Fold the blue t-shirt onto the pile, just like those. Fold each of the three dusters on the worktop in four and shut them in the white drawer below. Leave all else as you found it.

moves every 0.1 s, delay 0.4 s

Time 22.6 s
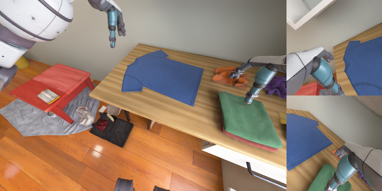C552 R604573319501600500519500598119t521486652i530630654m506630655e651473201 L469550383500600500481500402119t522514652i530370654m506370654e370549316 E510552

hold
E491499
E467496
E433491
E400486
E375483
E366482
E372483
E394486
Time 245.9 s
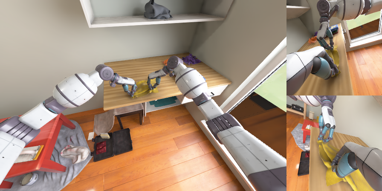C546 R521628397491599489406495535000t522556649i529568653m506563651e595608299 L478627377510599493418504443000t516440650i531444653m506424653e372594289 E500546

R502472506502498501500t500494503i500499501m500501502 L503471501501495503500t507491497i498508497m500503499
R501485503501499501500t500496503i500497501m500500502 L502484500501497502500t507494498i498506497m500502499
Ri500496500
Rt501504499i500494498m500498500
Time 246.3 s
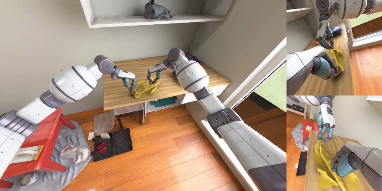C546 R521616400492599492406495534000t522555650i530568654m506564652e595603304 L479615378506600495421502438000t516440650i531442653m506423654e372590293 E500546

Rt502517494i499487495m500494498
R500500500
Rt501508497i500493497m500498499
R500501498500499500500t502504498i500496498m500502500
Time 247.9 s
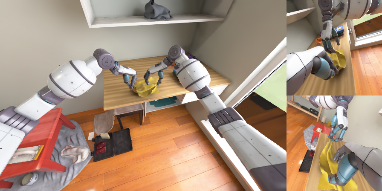C546 R521615394495600498401495510056t521520653i530596655m506596655e596602304 L479609378504600496424500435000t514442651i529444653m506424653e373586295 E500546

R499512497502490499500
R499512499502493499500 L500500500
R500512500501496500500
R500512500
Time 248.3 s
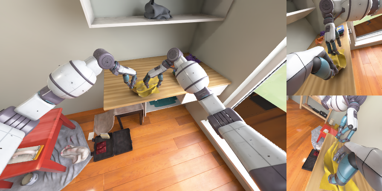C546 R521619391496600501400496494056t521520653i530596655m506596655e596603304 L479609378504600496424500435000t514442651i529444653m506424653e373587295 E500546

R500513500500500500500
R500513500
R500512500
R500511500
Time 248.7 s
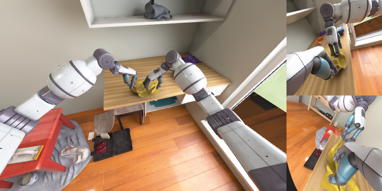C546 R521624391496600503401497485056t521520653i530596655m506596655e595603303 L479609378504600496424500435000t514442651i529444653m506424653e373586295 E500546

R500511500
R500508500
hold
hold
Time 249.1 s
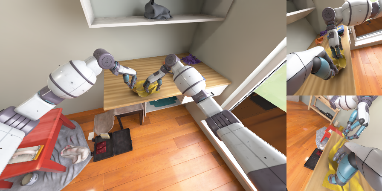C546 R520629391497600503401497485056t521520653i530596655m506596655e595605302 L479609378504600496424500435000t514442651i529444653m506424653e373586295 E500546

hold
hold
R500501500
R500503500
R500504500
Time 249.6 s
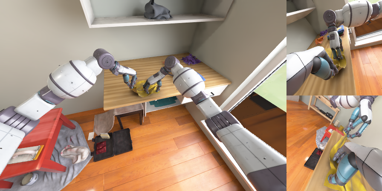C546 R520632391497600503401497485056t521520653i530596655m506596655e594606302 L479609378504600496424500435000t514442651i529444653m506424653e373586295 E500546

R500505500
hold
R500504500t500499501
hold
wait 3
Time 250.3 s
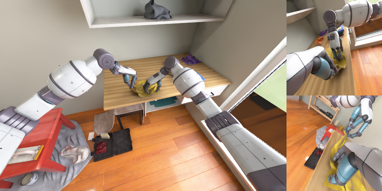C546 R520632391497600503401498485056t521520653i530596655m506596655e594607302 L479609378504600496424500435000t514442651i529444653m506424653e373587296 E500546

Rt500504500i500497500m500496500
Rt500505500i500495500m500495500
R500504500i500495500m500495500
Rt500505500i500495500m500495500
Rt500505500i500495500m500495500
Rt501506500i500495500m500495500
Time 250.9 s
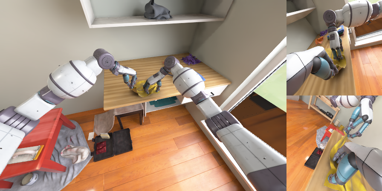C546 R520632391498600503401498485053t521521654i530595655m506594655e594606302 L479609378504600496424500435000t514442651i529444653m506424653e373587296 E500546

Rt501506500i500495500m500495500
Rt501506500i500495500m500495500
Rt501507499i500495500m500495500
Rt501508499i500495500m500495500
